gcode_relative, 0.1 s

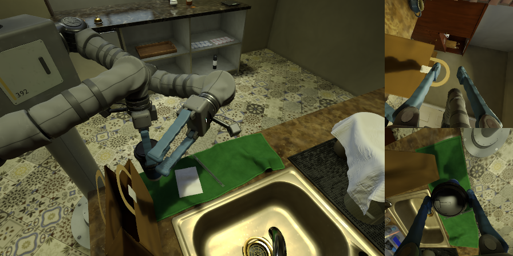R 545 39 195, 9 -12 -99, -74 65 -14, 92. L 699 -60 351, -6 -98 -18, -1 -18 98, 45. Camera 889 -241 684, -38 62 -69, 86 51 -2

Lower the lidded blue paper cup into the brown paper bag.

T1 G91 G1 X-9.0 Y-1.8 Z21.4 A-1.8 B-1.7 C0.0 S79.9
